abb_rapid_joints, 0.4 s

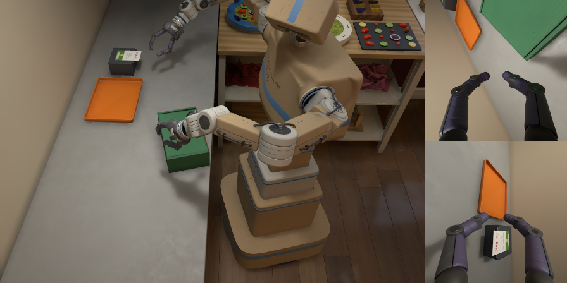R joints 91 90 -101 98 -19 20 102, 489 -457 150, 75 46 -48, 60 -15 79, 27, tips 0 -23 146, 0 21 146. L joints 120 36 -116 100 -34 7 111, 529 119 206, 44 -54 -72, -45 56 -69, 23, tips 0 20 146, 0 -19 147. Torso joints 437. Base. Camera 560 1029 1219, -14 -64 -76, -98 22 0
T_ROB_R: MoveAbsJ [91.3,90.2,-101.3,98.0,-19.2,20.1,102.3], vmax, fine, tool0;
T_ROB_R: g_MoveTo 27.4;
T_ROB_R: Set_thumb [0.0,-22.6,146.4];
T_ROB_R: Set_index [0.0,21.4,146.4];
T_ROB_L: MoveAbsJ [120.0,36.2,-115.7,100.4,-34.1,7.3,111.3], vmax, fine, tool0;
T_ROB_L: g_MoveTo 22.9;
T_ROB_L: Set_thumb [0.0,20.0,145.8];
T_ROB_L: Set_index [0.0,-19.5,146.7];
Set_torso [437.1];
Set_base [0.0,0.0,0.0];

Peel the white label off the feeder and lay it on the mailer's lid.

T_ROB_R: MoveAbsJ [85.1,89.7,-104.4,87.0,-2.0,25.3,97.1], vmax, fine, tool0;
T_ROB_R: g_MoveTo 28.3;
T_ROB_R: Set_index [0.0,21.7,146.5];
T_ROB_L: MoveAbsJ [120.0,36.2,-115.7,100.4,-34.0,7.3,111.2], vmax, fine, tool0;
T_ROB_L: g_MoveTo 23.1;
T_ROB_L: Set_thumb [0.0,20.3,145.9];
T_ROB_L: Set_index [0.0,-19.9,146.8];
